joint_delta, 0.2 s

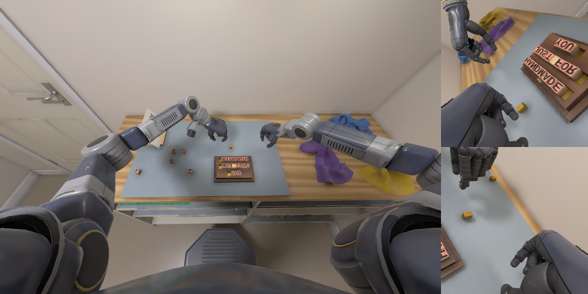R joints 58 82 -108 94 69 -37 19, 532 -217 104, 0 0 -100, 89 45 0, 16, tips 15 25 124, 15 69 125, 6 43 74, -10 40 66, -22 39 60. L joints 19 67 -80 57 97 -64 -72, 561 8 87, 12 -2 -99, 13 99 -1, 16, tips 15 -25 124, 15 -69 126, 6 -43 73, -10 -40 66, -22 -39 59. Torso joints 662. Base. Head 0 54. Camera 107 -2 663, 58 0 -82, 0 -100 0

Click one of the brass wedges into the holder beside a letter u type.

R413458521509317413756500t500500500i500500500m500500500r500501499l500500500 L488515503445485541662499t500499500i499501500m500500500r500500500l500500500 T501 B500500500 E500500
